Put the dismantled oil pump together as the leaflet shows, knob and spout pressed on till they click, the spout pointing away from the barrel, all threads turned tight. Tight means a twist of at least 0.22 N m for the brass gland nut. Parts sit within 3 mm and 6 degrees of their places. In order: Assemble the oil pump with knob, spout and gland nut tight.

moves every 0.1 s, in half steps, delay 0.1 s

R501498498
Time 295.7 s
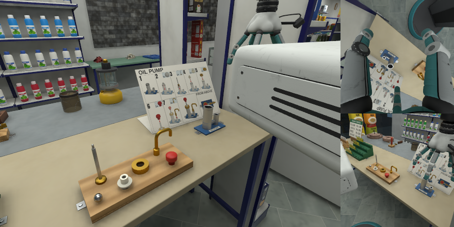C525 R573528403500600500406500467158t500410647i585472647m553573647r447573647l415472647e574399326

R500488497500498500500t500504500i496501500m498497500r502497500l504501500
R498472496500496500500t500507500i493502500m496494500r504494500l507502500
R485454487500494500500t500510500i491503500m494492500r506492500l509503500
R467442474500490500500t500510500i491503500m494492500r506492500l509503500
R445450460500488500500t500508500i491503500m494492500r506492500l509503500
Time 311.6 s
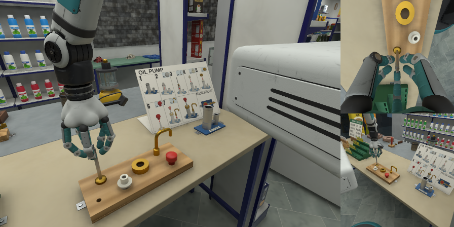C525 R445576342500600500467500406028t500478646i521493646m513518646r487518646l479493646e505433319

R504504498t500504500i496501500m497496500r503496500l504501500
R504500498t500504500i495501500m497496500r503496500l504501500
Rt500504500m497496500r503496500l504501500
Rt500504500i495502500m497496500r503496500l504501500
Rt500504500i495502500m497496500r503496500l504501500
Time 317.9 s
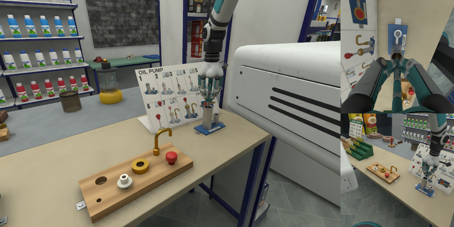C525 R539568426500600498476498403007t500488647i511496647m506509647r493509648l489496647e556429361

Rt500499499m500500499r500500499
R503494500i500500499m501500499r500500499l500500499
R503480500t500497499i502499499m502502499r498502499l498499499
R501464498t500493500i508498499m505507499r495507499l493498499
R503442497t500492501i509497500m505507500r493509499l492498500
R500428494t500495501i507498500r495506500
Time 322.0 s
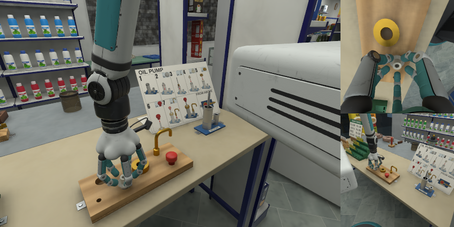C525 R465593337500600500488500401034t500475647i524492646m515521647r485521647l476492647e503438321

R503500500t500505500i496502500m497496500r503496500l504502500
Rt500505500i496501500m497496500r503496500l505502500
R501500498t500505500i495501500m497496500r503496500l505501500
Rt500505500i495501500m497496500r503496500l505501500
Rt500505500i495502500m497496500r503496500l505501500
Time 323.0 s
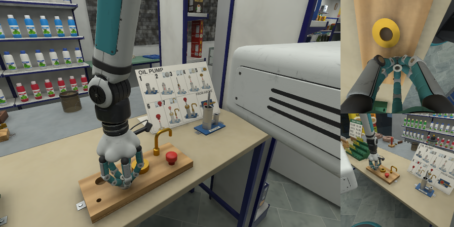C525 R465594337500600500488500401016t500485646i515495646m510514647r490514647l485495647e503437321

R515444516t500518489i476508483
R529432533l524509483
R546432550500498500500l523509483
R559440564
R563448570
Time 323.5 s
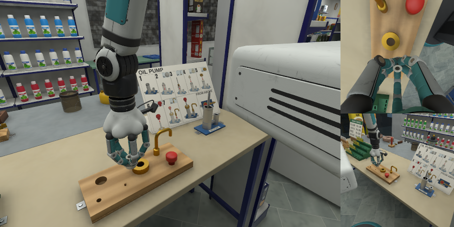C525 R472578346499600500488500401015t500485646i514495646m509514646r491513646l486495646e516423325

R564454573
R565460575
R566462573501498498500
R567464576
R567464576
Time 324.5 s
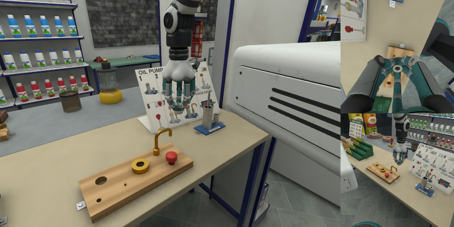C525 R507557388500600500490500400015t500486646i514495646m509514646r491514646l486495646e543412339

R567466576
R568466577
R568466577t500517490i477510483r515477482
R568468574500498500500
R566470573
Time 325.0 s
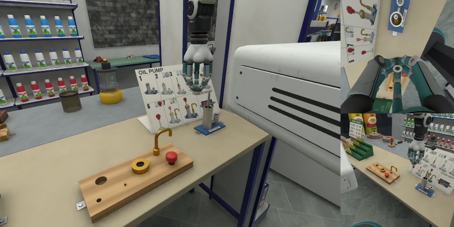C525 R525548410500600500490500400015t500486646i515495646m509514646r491514646l486495646e554413345

R559476566
R550482556501500498500
R536492538
R523498522
R511500509
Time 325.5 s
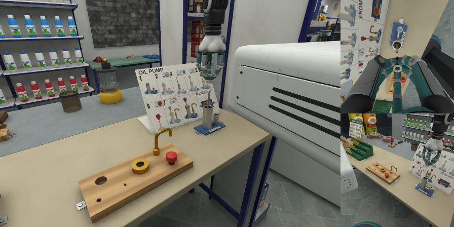C525 R538544425500600500491500400015t500486646i515495646m509514646r491514646l486495646e559416350

hold
hold
hold
hold
R501516498
R502534501499500502500
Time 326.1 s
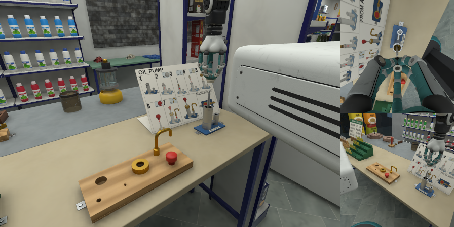C525 R539546426500600500491500400015t500486646i515495646m509514646r491514646l486495646e559417351

R502540501497500500500
R503540500
R501534498
R501532498
R501540498i477511483m485476481l523511482
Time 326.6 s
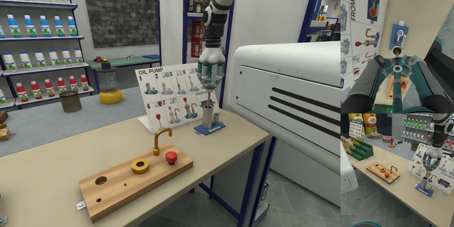C525 R539556426500600499491499400015t500486646i515495646m509514646r491514646l486495646e557423356

R503552497
R503558497
R504558498
R503544500
R501530498
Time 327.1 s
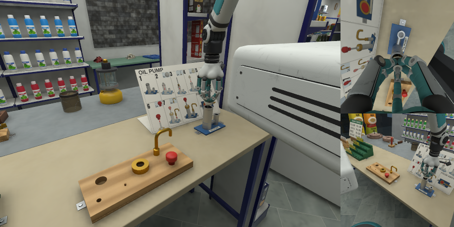C525 R539571426500600499491499400015t500486646i515495646m509514646r491514646l486496646e556431362

R503520497
R503516497
R501508498r514476482l523510483
R501502498
hold
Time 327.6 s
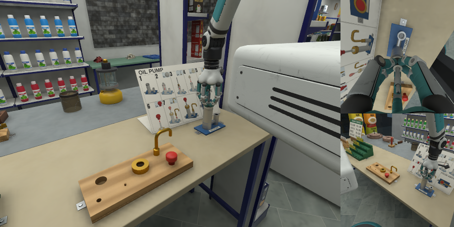C525 R539575426500600499491499400015t500486646i515495646m509514646r491514646l486496646e555433364

hold
R501500498t500508496i488506493m492487492r508487492l512506493
R501498498t500499500i499500500m500499500r500499500l501500500
Ri501500500m500501500r500501500l499500500
hold
Rt500500499i500500499m500500499r500500499l500500499
R501496498t500499499i500500499m500500499r499500499l499500499
R501482498t500495499i504499499m503503499r497503499l496499499
R501464498t500491501i508498500m505506500r495506500l492497500
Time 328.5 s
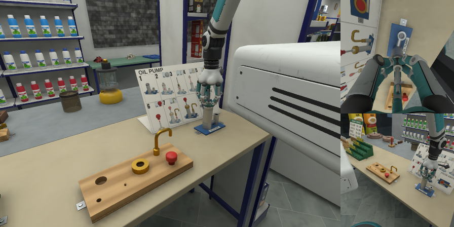C525 R539574426500600499491499400021t500483646i517494646m511516647r489516646l483495646e556432363

R503440497t500493501m504505500r496505500
R503422497i504499501m502502501r498502501l496499501
R500420497
R495426493t500497500i502499500m501501500r498502500l498499500
R480442475t500494500i505498500m503504500r497504500l495498500
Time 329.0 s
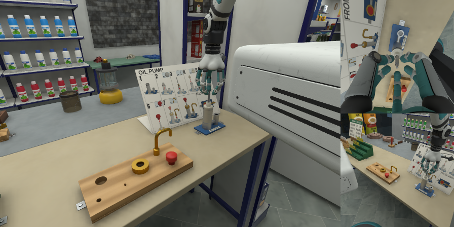C525 R538557426500600499491499400034t500475646i524492646m515521647r485520647l476492646e557421355

R463462455499498502500t500491500i508497500m505507500r495507500l492497500
R444482436t500490500i510497500m507509500r494509500l490497500
R435496425t500489500i511496500m507510500r493509500l489496500
R432508423500498500500t500491500i510497500m506508500r494508500l490497500
R432514423
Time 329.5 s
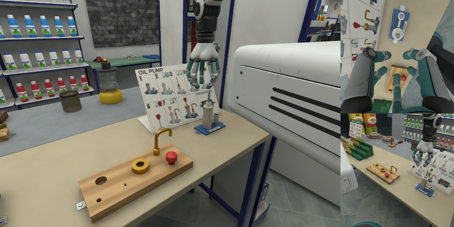C525 R525550411500600499492499400061t500461646i536488646m523531647r478531647l464488646e551414345

R432518423
R433520424
R433522424500498500500
R433522424
R435522423
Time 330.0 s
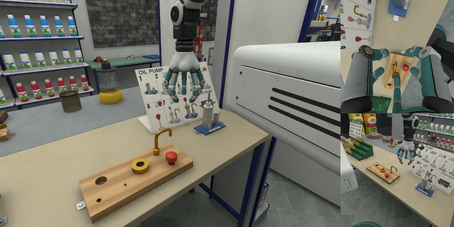C525 R505556390501600500494500400069t500457646i541487646m525535647r475535647l459487646e540413338

R435524423500498503500
R435528425
R436532427
R438538428
R439546429500498500500
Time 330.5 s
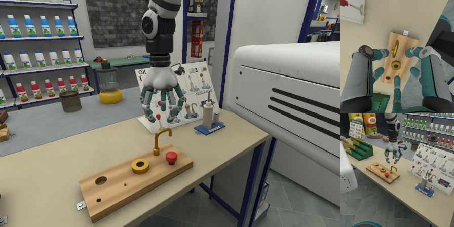C525 R487564369500600500495500400070t500457646i541487646m525535647r475535647l459487646e527417331

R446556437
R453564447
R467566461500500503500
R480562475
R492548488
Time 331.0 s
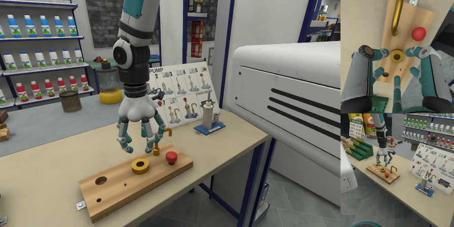C525 R474582355501600500495500400070t500457646i541487646m525535647r475535647l459487646e513430330

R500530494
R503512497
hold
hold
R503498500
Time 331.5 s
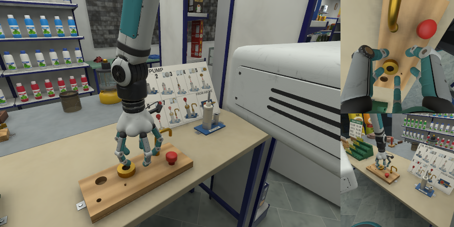C525 R473587354500600500495500400070t500457646i541487646m525535647r475535647l459487646e511433331

hold
hold
R490500494
R475500489
R461502485
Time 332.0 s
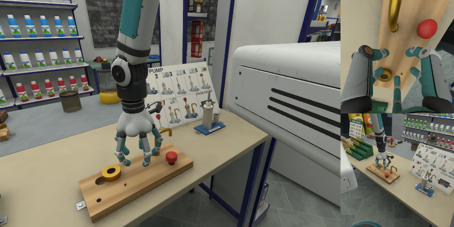C525 R471588353500600500495500400070t500457646i541487646m525535647r475535647l459487646e510434330

R449502483
R446502480
R449502480
R453508484
R462516486
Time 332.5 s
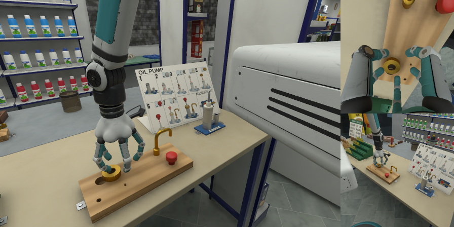C525 R457589349500600500495500400070t500457646i541487646m525535647r475535647l459487646e504439325

R477526490
R491534495499500502500t500501500i499500500m499498500r501499500l501500500
R501530498t500504500i496501500m497496500r503496500l504501500
R503518500m497496500
Rt500504500i496501500m497496500r503496500l504501500
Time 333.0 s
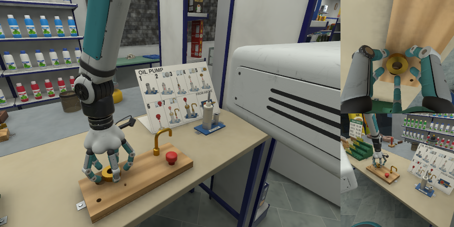C525 R452597347500600500495500400064t500459646i539487646m524532647r477533647l461487646e500447326

R501500498t500504500i496501500m497496500r503496500l504501500
Rt500504500i496501500m497496500r503496500l504501500
Rt500504500i496501500m497496500r503496500l504501500
Rt500504500i496501500m497496500r503496500l504501500
R503498500t500504501i496501501m499500500r503496500l504502501
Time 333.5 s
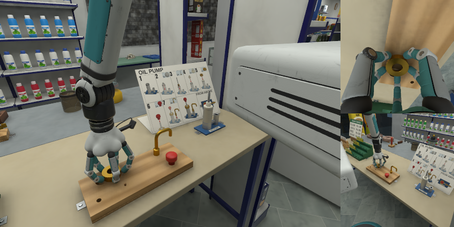C525 R452598347500600500495500400052t500465646i533489646m520527647r480527647l467489646e500447326

Rt500499500i496502500r500500499l504502500
Rt500505498i494502498m495493497r505493497l506502498
R504496498t500515493i481506490m486480489r513481489l519506490
R504482498t500524488i469510481m479471480r520472481l531510481
R504462501t500526487i466512479m478469478r522470478l534511479
R518440516500498500500l533511480
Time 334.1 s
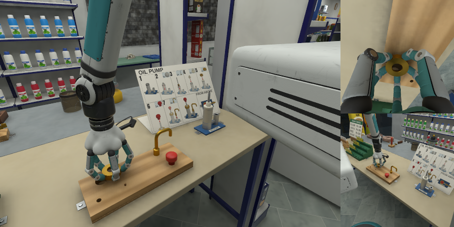C525 R452594347500600500495500400046t500468646i530489646m518525646r482525646l470490646e501444325

R536428531
R555428547500498500500
R568438556
R573446563500498500500
R576452565501498498500
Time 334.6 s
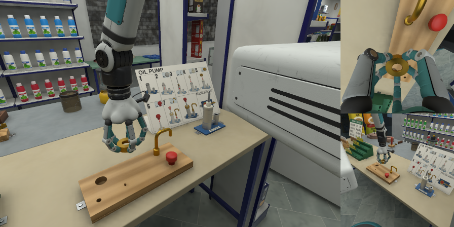C525 R467577361499600500497500400046t500468646i530489646m518525646r482525646l470490646e514428330

R577456566501498498500
R577458566500498500500
R577460566500498500500
R579462568501498498500
R579462568501498498500
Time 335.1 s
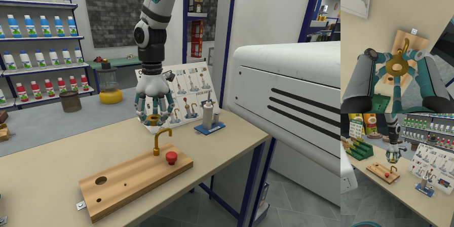C525 R488566380499600500499500400046t500468646i530489646m518525646r482525646l470490646e529420338

R579462568
R579462568501498498500
R579462568
R577462566500498500500
R577464566500498500500
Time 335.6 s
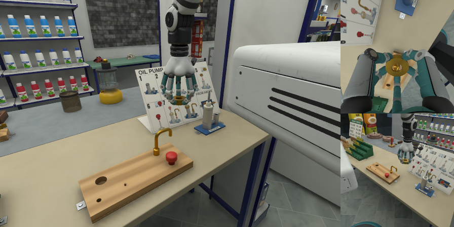C525 R509556399499600500501500400046t500468646i530489646m518525646r482525646l470490646e544415343

R579464568501498498500
R580466569501498498500
R580472569
R579478568500498500500
R571492561
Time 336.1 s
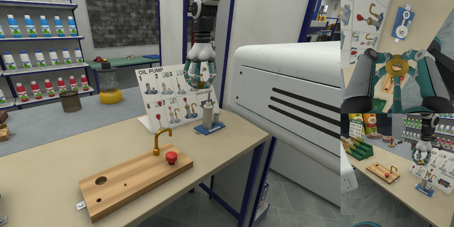C525 R530549418499600500503500400046t500468646i530489646m518525646r482525646l470490646e555416348

R559506548501500498500
R536516528
R517518514t500525487i467513480m480469478l532511481
R506512502
hold
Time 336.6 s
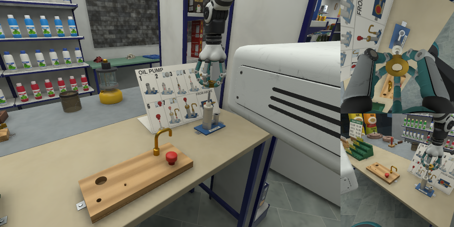C525 R539552426500600500503500400046t500468646i530490646m518525646r482525646l470490646e558420354

R503498497
hold
R501500498
R501514498
R501532498
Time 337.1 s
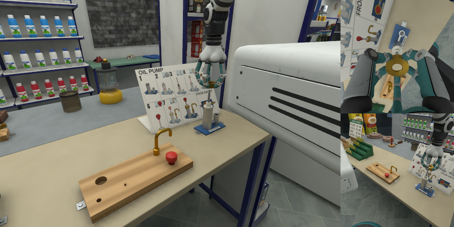C525 R539554426500600500503500400046t500468646i530490646m518525646r482525646l470490646e558421354

R503554500
R503570500
R501570498
R501558498
R503540497
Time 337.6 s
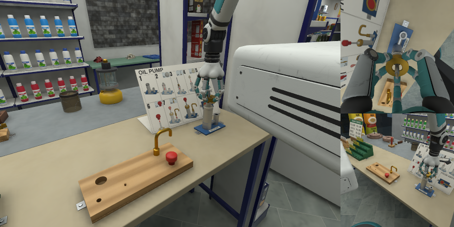C525 R539571426500600500503500400046t500468646i530490646m518525646r482525646l470490646e556431362

R503526497
R501518498
R501516498
hold
R503500500
